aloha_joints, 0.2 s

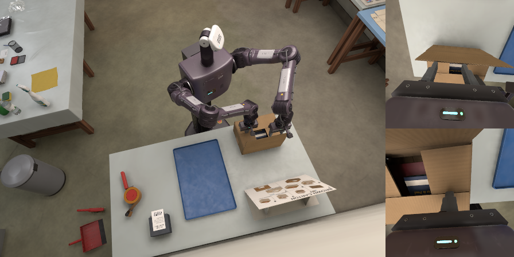R joints 109 -4 -116 95 -61 17 28, 398 76 148, 0 0 -100, -32 -95 0, 0. L joints 122 27 -123 88 -73 28 -52, 540 170 259, 0 0 -100, -33 -95 0, 59. Torso joints 784. Base. Camera 830 -444 1492, -43 15 -89, 51 86 -10
[2.123, 0.478, -2.153, 1.543, -1.277, 0.491, -0.907, 0.54, 1.906, -0.071, -2.016, 1.660, -1.071, 0.291, 0.487, 0.00, 0.784, 0.000, 0.000, 0.000]

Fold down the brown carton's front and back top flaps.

[2.087, 0.462, -2.160, 1.517, -1.254, 0.469, -0.907, 0.24, 1.905, -0.071, -2.019, 1.658, -1.070, 0.286, 0.486, 0.00, 0.784, 0.000, 0.000, 0.000]
